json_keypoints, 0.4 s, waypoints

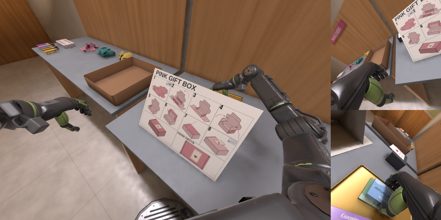R 560 -436 896, 2 0 -100, 71 70 1, 50, tips 15 14 124, 21 79 125, 4 79 125, -12 79 122, -27 75 109. L 444 215 1018, 17 -9 -98, -85 48 -19, 50, tips 15 -14 124, 21 -79 126, 4 -80 125, -12 -79 121, -28 -82 109. Base. Camera 101 -19 1357, 68 -16 -71, -23 -97 0
{"right": {"points": [557.7, -436.0, 1016.2, 534.7, -460.4, 895.8, 584.6, -411.4, 896.6], "thumb": [15.1, 14.4, 124.4], "index": [21.0, 79.3, 125.1], "middle": [3.9, 79.3, 124.9], "ring": [-12.5, 78.8, 121.7], "little": [-27.5, 75.3, 109.4]}, "left": {"points": [424.0, 226.2, 1136.0, 414.4, 232.3, 1011.5, 474.5, 198.4, 1025.0], "thumb": [15.0, -14.0, 124.4], "index": [20.8, -79.0, 125.6], "middle": [4.0, -79.6, 125.2], "ring": [-12.2, -79.5, 121.4], "little": [-27.6, -81.6, 109.5]}, "base": [0.0, 0.0, 0.000]}

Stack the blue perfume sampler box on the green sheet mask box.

{"right": {"points": [557.3, -435.3, 1003.0, 539.6, -454.4, 882.7, 578.6, -415.3, 883.4], "thumb": [14.7, 28.4, 122.4], "index": [20.9, 70.9, 124.3], "middle": [4.0, 75.0, 124.0], "ring": [-12.3, 76.4, 121.3], "little": [-27.4, 75.1, 109.4]}, "left": {"points": [423.7, 226.0, 1136.0, 414.3, 232.2, 1011.4, 474.4, 198.2, 1025.1], "thumb": [15.2, -14.9, 124.6], "index": [20.8, -79.1, 125.6], "middle": [4.1, -79.7, 125.3], "ring": [-12.2, -79.2, 121.4], "little": [-27.7, -81.2, 109.5]}}
